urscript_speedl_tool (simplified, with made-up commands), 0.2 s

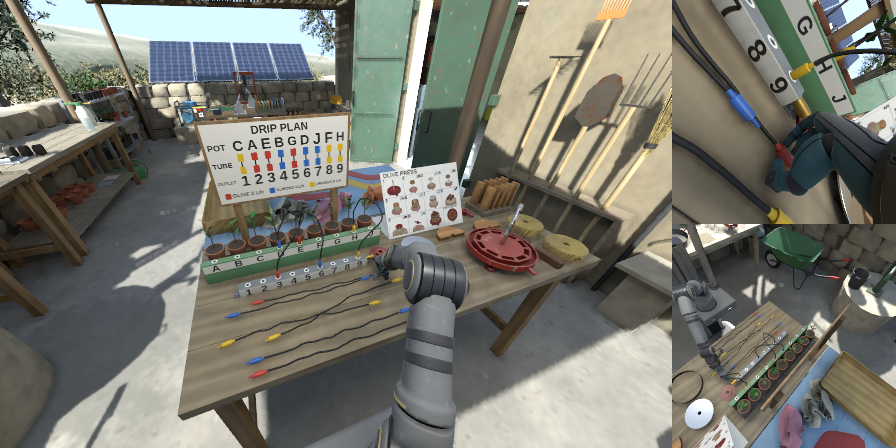R 178 674 646, 19 98 7, -31 0 95, 11, tips 14 22 90, 14 56 91, 5 36 62. Base. Head -20 34. Camera 1513, 0 57 82, 100 0 0

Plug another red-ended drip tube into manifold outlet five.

speedl(in_tool([0.002, 0.000, 0.002, 0.00, 0.00, 0.00]), a=5)
rq_move(238)
set_thumb([0.000, 0.025, 0.000])
set_index([0.004, -0.023, -0.001])
set_middle([0.000, 0.000, 0.000])
set_base([0.000, 0.000, 0.00])
set_head([0.00, 0.00])
